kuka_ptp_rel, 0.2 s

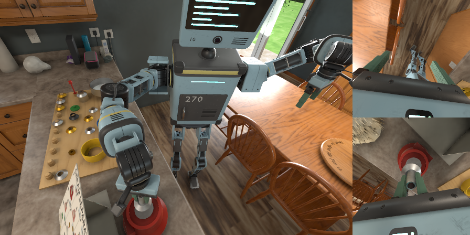R joints 113 32 -98 58 -80 94 38, 593 -294 240, 3 1 -100, -22 -98 -2, 22. L joints 17 116 23 115 128 -104 63, 271 403 388, 0 0 -100, 49 -87 0, 110. Torso joints 513. Base. Camera 801 -232 797, -72 9 -69, 7 100 6

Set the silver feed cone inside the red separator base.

R: PTP_REL {A1 -0.06, A2 1.33, A3 -0.05, A4 2.28, A5 -0.11, A6 -0.39, A7 0.92}
R: GRIP(16.4)
L: PTP_REL {A1 0.05, A2 0.02, A3 0.03, A4 0.07, A5 0.05, A6 0.00, A7 0.07}
